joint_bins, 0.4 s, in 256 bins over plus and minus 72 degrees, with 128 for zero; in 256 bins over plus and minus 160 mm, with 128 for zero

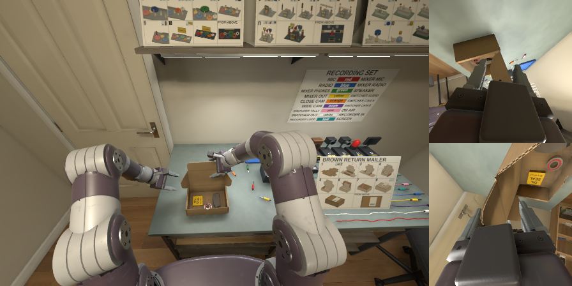R joints -8 17 20 103 69 28 31, 512 -29 227, 37 49 -79, -91 0 -42, 80. L joints 17 26 27 96 64 45 4, 490 172 154, 27 -58 -77, 90 -14 42, 60. Torso joints 770. Base. Head -4 40. Camera 28 -5 796, 77 -5 -64, -7 -100 0

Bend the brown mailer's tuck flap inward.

121 123 134 130 139 122 122 77 128 128 128 128 128 128 128 163 128 128 128 128 128 128
